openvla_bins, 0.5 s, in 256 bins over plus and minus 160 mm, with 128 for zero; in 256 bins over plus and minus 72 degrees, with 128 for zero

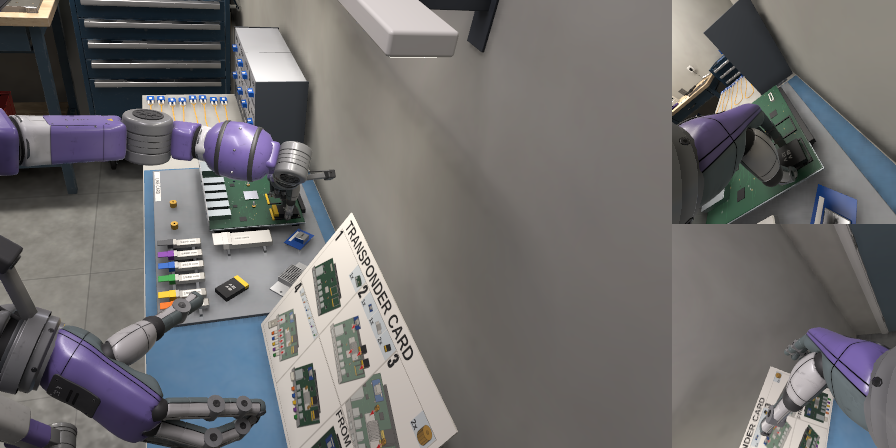R -106 119 485, 68 -13 72, 53 76 -37, 96, tips 15 -12 123, 21 106 124, 4 106 125, -13 107 122. L -120 -38 1283, -11 78 62, 26 62 -74, 20, tips 14 -22 124, 14 -69 125, 6 -45 63, -10 -43 56. Base. Camera 815, 11 -78 -61

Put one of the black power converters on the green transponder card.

128 128 128 128 128 128 255 128 128 128 128 128 128 128 128 128 128 128 128 128 128 128 128 128 128 76 129 133 128 128 120 128 128 129 132 128 129 132 128 128 128
